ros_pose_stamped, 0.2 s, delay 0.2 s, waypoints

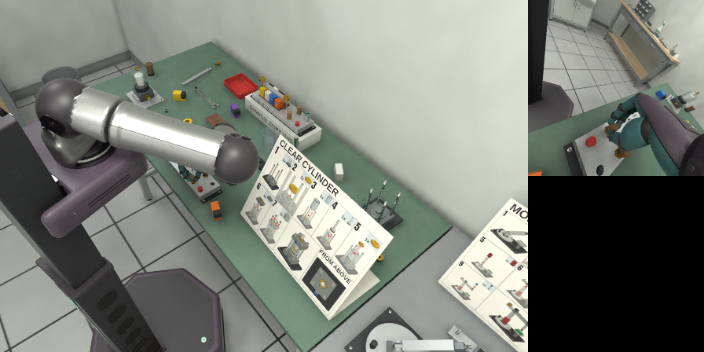R 332 9 53, -1 4 -100, -35 93 4, 7, tips 15 34 124, 24 56 125, 6 57 125, -10 43 56, -22 42 51. Base. Camera -189 -688 1009, 52 40 -75, 61 -79 0
pose: {position: {x: 0.3318, y: 0.0094, z: 0.0535}, orientation: {x: 0.181, y: -0.983, z: -0.022, w: 0.003}}
gripper: {position: 0.0069}
thumb: {thumb_x: 0.0152, thumb_y: 0.0343, thumb_z: 0.1243}
index: {index_x: 0.0241, index_y: 0.0558, index_z: 0.1252}
middle: {middle_x: 0.0061, middle_y: 0.0568, middle_z: 0.1251}
ring: {ring_x: -0.0101, ring_y: 0.0430, ring_z: 0.0556}
little: {little_x: -0.0218, little_y: 0.0419, little_z: 0.0512}
base: {forward: 0.0000, left: 0.0000, turn_left: 0.000}

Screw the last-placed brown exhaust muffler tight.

pose: {position: {x: 0.3326, y: 0.0104, z: 0.0542}, orientation: {x: 0.284, y: -0.959, z: -0.022, w: 0.006}}
gripper: {position: 0.0173}
thumb: {thumb_x: 0.0156, thumb_y: 0.0283, thumb_z: 0.1244}
index: {index_x: 0.0247, index_y: 0.0616, index_z: 0.1252}
middle: {middle_x: 0.0065, middle_y: 0.0627, middle_z: 0.1256}
ring: {ring_x: -0.0102, ring_y: 0.0425, ring_z: 0.0557}
little: {little_x: -0.0214, little_y: 0.0419, little_z: 0.0513}
